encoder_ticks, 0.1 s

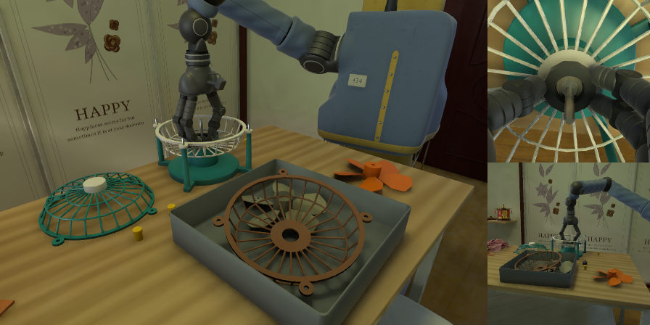R joints 131 43 -124 110 -77 25 159, 716 -296 106, -1 0 -100, 99 -15 0, 42, tips 0 -33 177, 15 30 177, -15 33 178. Torso joints 460. Base. Camera 1295 236 384, -75 -51 -43, -56 83 -1
3534,2538,642,3296,1168,2337,3861,42,0,-33,177,15,30,177,-15,33,178,460,0,0,2048

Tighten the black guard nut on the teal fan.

3537,2540,642,3297,1169,2334,3901,41,0,-34,177,15,31,177,-15,34,178,459,0,0,2048
